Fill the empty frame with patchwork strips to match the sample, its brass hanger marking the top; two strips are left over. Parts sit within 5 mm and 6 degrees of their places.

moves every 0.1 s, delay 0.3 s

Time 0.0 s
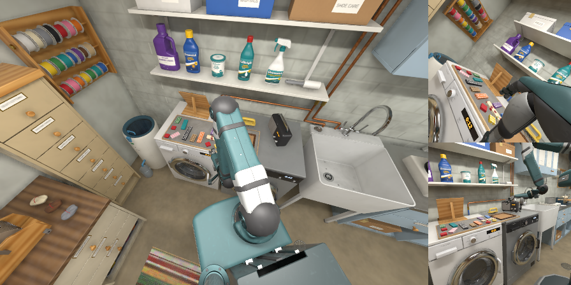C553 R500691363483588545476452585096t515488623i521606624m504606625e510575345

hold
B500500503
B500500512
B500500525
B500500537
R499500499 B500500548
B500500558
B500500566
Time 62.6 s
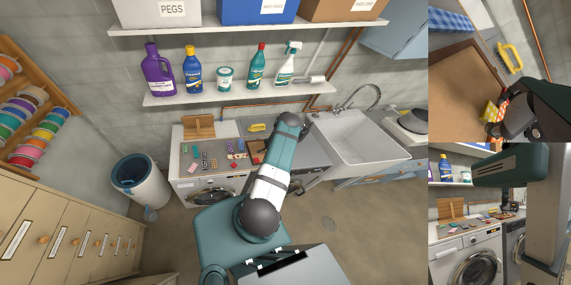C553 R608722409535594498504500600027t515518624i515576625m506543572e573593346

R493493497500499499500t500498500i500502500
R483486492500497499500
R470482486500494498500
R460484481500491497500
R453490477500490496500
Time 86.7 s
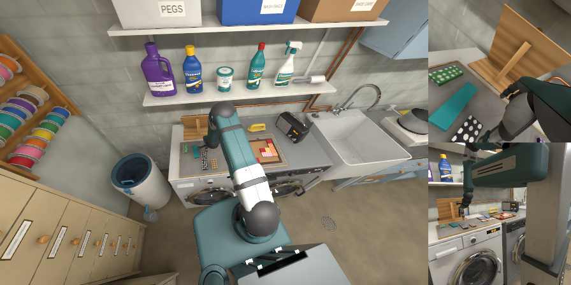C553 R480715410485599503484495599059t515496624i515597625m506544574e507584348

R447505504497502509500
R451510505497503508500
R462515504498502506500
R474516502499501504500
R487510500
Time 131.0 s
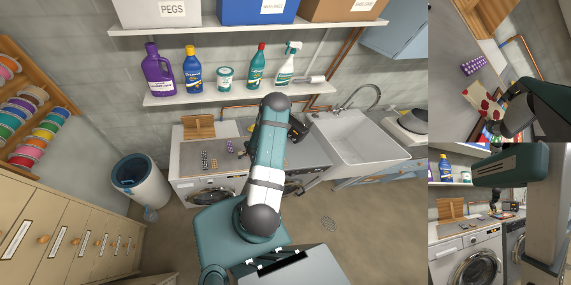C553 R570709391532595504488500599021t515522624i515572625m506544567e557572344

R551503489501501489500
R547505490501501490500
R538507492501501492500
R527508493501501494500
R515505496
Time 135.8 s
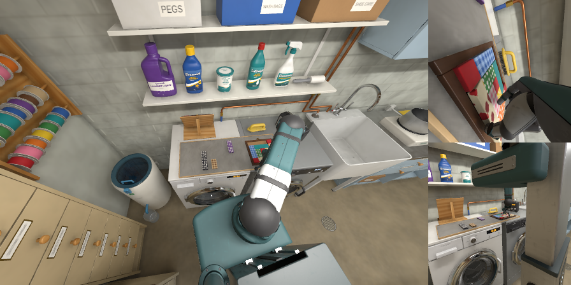C553 R604724389556581516494485599028t514517624i515576625m506543574e575595345

R500492500
R499490506500499500500
R498494511
R498499513500498500500
R498504509
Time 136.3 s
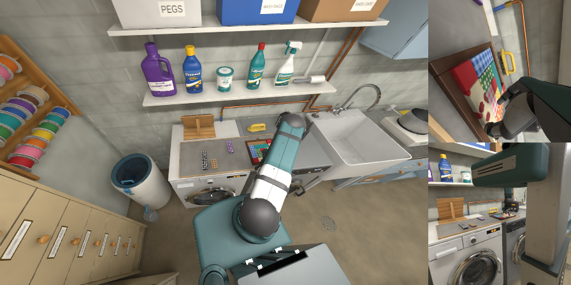C553 R604721390556581516493485599027t515517624i515576625m506543574e575593344

R499506504
R499505501
hold
hold
hold
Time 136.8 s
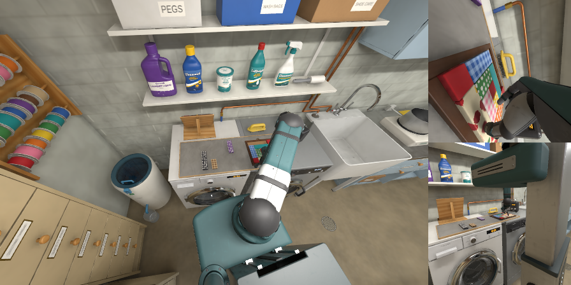C553 R603723393556581517492485599027t515517624i515576625m506543574e574594345

R493493499500498499500t500493500i500506500
R483486498500496499500t500492500
R469482498499493498500t500494500
R458483497499491498500t500498500
R451489496499489497500
R447496496499487497500
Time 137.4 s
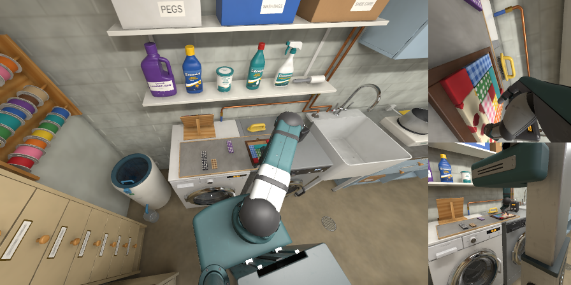C553 R599719393556581519488485598035t515512624i515581625m506543574e570590346

R445500496499486497500
R444501496499486497500
R444501495499485497500
R444500495499485497500
R444500496500484497500
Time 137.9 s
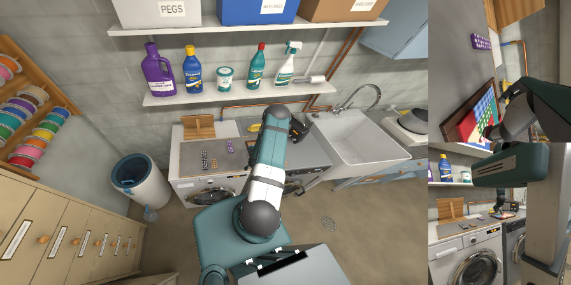C553 R572715391555578530465488593037t515511624i515582625m506543574e555586351

R444501496500484497500
R444501495500484497500
R443501495500484497500
R443500495500484497500
R444500495501484497500
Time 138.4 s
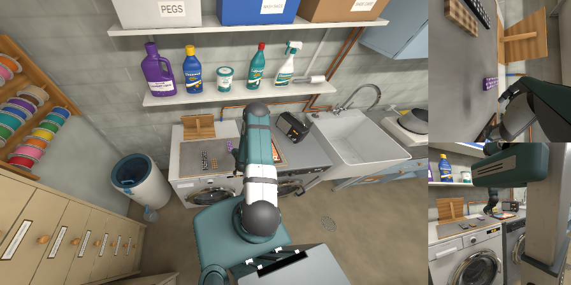C553 R544715390549575544441492580037t515511624i515582625m506543574e536587353

R444500495501484497500
R444500495501484497500
R444500495501484497500
R444501495501484497500
R447506495501486497500
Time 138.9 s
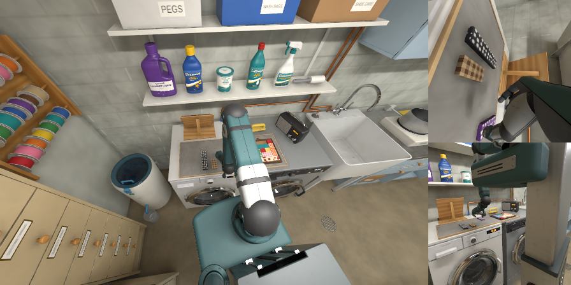C553 R515715388539572557420496560037t515511624i515582625m506543574e515588351

R452512496501487498500
R463516496501490499500
R474516497501493499500
R486510497
hold
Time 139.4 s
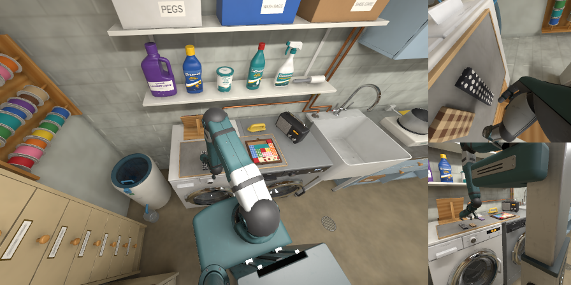C553 R488718387527569567407500537037t515511624i515582625m506543574e499592347

hold
hold
R499507500
R499513500
R500515500
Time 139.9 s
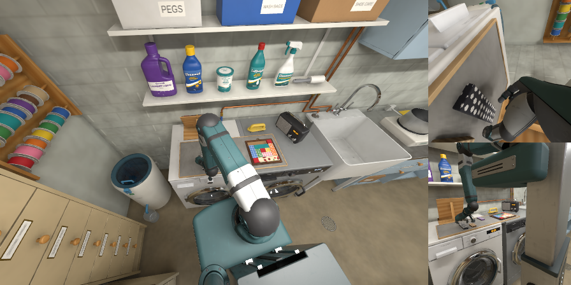C553 R483722386524568569406500533037t515511624i515582625m506543574e497594346

R500512500
R500507500
hold
hold
hold
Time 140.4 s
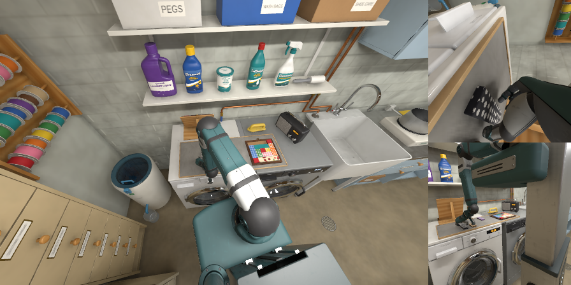C553 R483727386524568569406500533037t515511624i515582625m506543574e496601347

Rt500506500i500495500
hold
Ri500495500
Rt500504500i500495500
Rt500504500i500495500
Ri500495500
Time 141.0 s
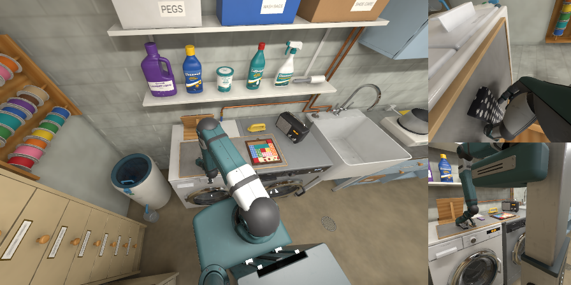C553 R483728386524568569406500533029t515516624i515578625m506543574e496601347

Rt500501500i500498500
Rt501504499i501495499m500500498
Rm500500497
Rt501506499i501494499m500500497
R500500501497502502500m500500497
R500499502491506504500t500506500m500500497
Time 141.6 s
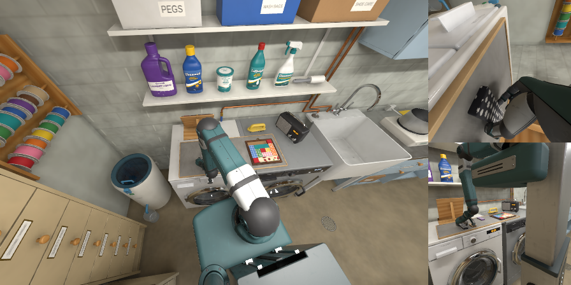C553 R483728386524568569406500533026t515517624i515574625m506543573e496601347

R500498502487509505500m500500497
R500498502486510506500m500500497
R500499503486511507500
R501499503486512507500
R501499503487512507500
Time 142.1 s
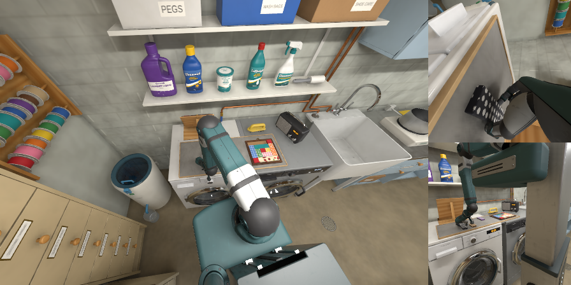C553 R483728386526578557409500541025t515518624i516574625m506543568e497595347

R501499503488513507500
R501499503489514508500
R501499503490514508500
R501500503491514508500
R502500502492514508500
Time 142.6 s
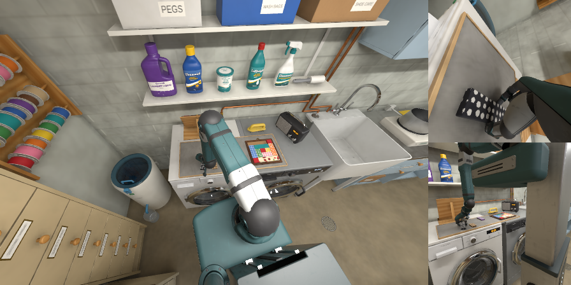C553 R483728387524592532420500561026t514518625i516574625m506543567e500590347

R502500502492515509500
R502500502492515509500
R503500502493515509500
R503500502494515509500t503506499i500494499m500501499
R502500502495516510500
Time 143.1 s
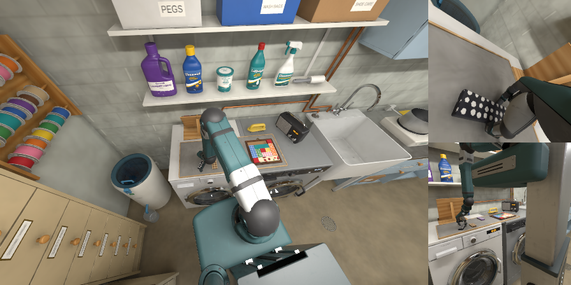C553 R483727387515598512439500579025t514518625i516574625m506543567e502588347

R502500502495516510500
R502500501496512507500
hold
R501501500500502501500
hold
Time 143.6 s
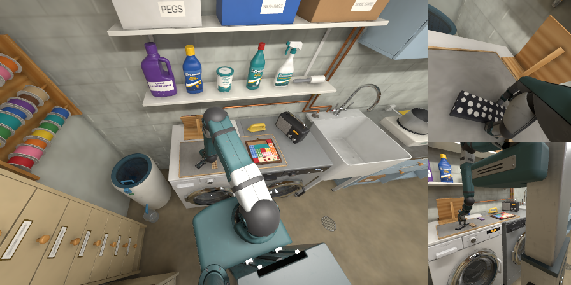C553 R484727387499600500463500593025t516518624i515573625m506544566e503588348

hold
R500490500
R500479500
R501473500
R504473501t499506500
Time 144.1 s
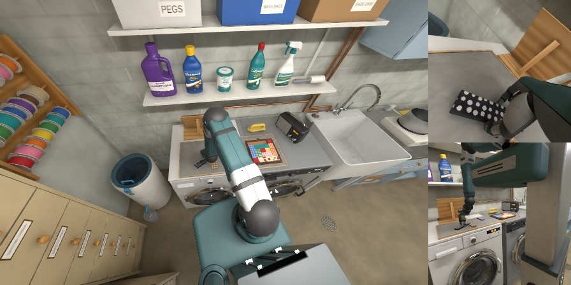C553 R484727387498600499466500594025t516519624i515573625m506544566e504587348

R516477507500503499500
R531483514500506499500
R543490519500508499500
R549495520500509498500
R551497522500510498500
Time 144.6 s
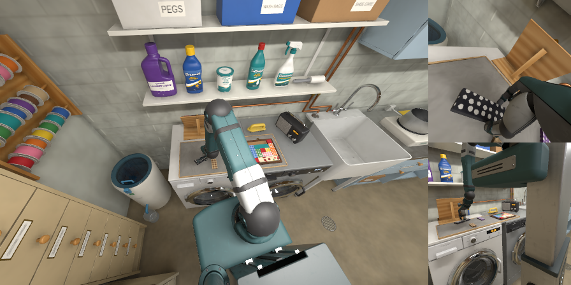C553 R488715389498600500469500595025t516519625i515573625m506544566e510575345

R552499522500510498500
R552500522501510498500
R553500522501509498500
R553500522500509498500
R553500521500509498500
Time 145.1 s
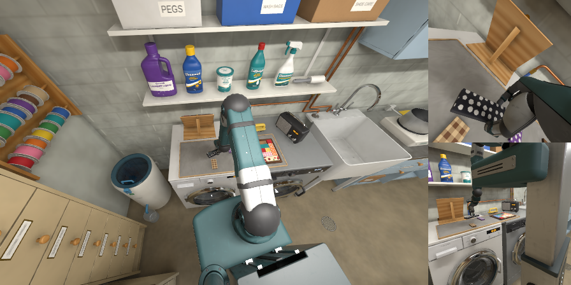C553 R513713399501600500486500599025t516519625i515573625m506544566e525575349

R553500521500508498500
R553500521500508498500
R553499522501508498500t499505499
R552500521501507498500
R552500521500507498500
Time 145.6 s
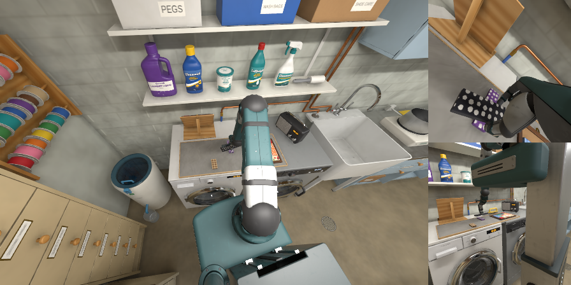C553 R540713411504600500501500600025t516519625i515573625m506544566e541578350

R553499521500506498500
R553500521500506498500
R552500521500506498500
R549505520500505498500
R545510518500504498500
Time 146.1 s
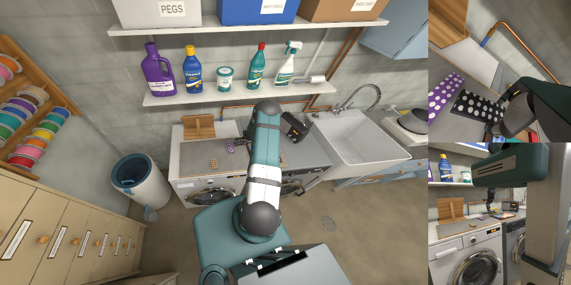C553 R567713422507600499514500599025t515519625i515573625m506544566e554585350

R535514514500503499500
R524514509501502499500
R513510504501501499500
hold
hold
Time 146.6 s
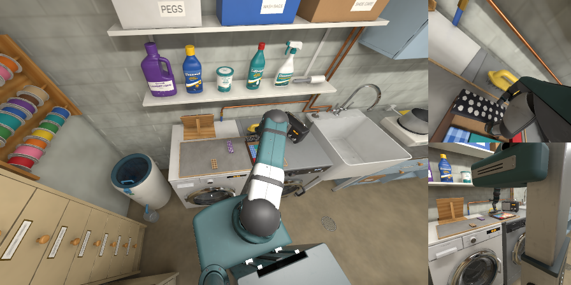C553 R589717431509600497522501598025t515519625i515573625m506544566e563597351

hold
R500504500501502501500
R500509500501503502500
R500512500
R500511500
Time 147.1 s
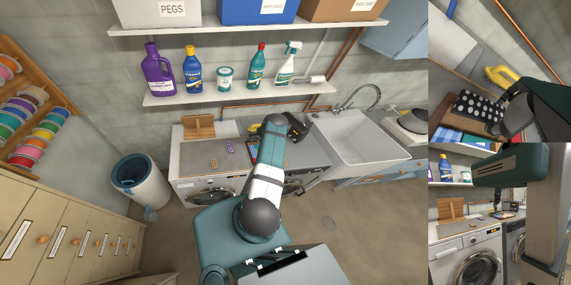C553 R591719432509600498523500597025t515519625i515573625m506544566e563599351

R501509500
R502507500
hold
hold
R500500500
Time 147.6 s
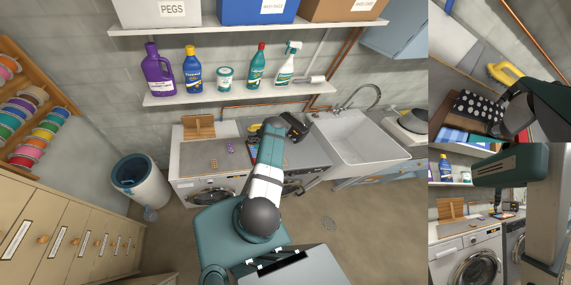C553 R591724432508600498525500597025t515519625i515573625m506544566e564604351

hold
Rt499504499i500496500
Rt500502500i500499500
Rt500499500i500501500
Rt500497500i500503500
Rt500496500i500504500
hold
Rt500498500m500499503
Rm500499505
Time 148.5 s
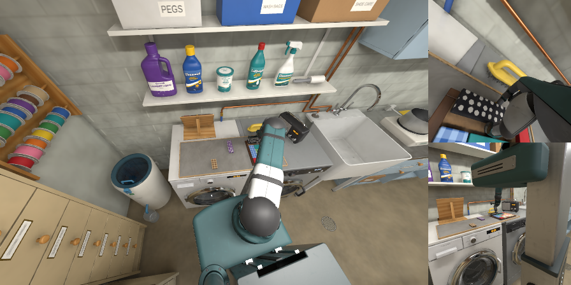C553 R591725432508600498525500597030t515515625i515577625m506544566e564605351

R500499500499500500500t500501500i500501500m500500506
R499497500496499501500m500500505
R497495501492498502500
R496494502491498502500m500500502
R496495501491498502500
